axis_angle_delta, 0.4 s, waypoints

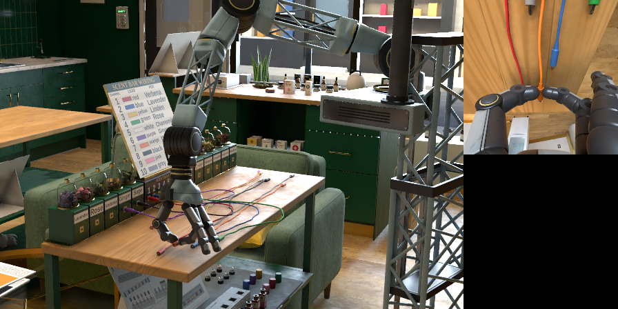R 315 669 905, -11 17 -98, -96 -28 6, 3, tips 0 -14 157, 30 102 173, 0 12 160, -30 101 173. Base. Camera -1015 1937 1569, 65 -73 -22, -74 -67 2

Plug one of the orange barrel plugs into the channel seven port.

position: 0.0 0.0 1.9; rotation: -0.65 0.76 0.03 0.1; gripper: 0.0; thumb: 0.0 0.7 -0.3; index: 0.0 -0.4 0.2; middle: 0.0 -1.3 -0.7; ring: 0.0 -0.8 0.3
base: 0.0 0.0 0.0
